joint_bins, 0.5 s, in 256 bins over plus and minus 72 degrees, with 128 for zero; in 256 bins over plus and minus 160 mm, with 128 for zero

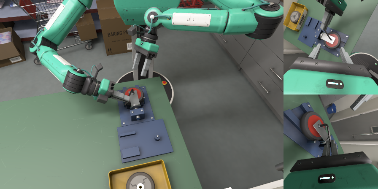R joints 40 44 -44 103 -77 58 -135, 577 -113 100, 8 87 -48, 17 46 87, 5. L joints 92 20 -96 127 54 -77 -135, 470 -53 159, 49 -30 -82, -83 -44 -33, 66. Torso joints 654. Base. Camera 982 -71 673, -60 3 -80, 5 100 1

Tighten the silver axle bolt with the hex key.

119 141 128 148 102 103 164 0 128 128 128 128 128 128 128 153 128 128 128 128
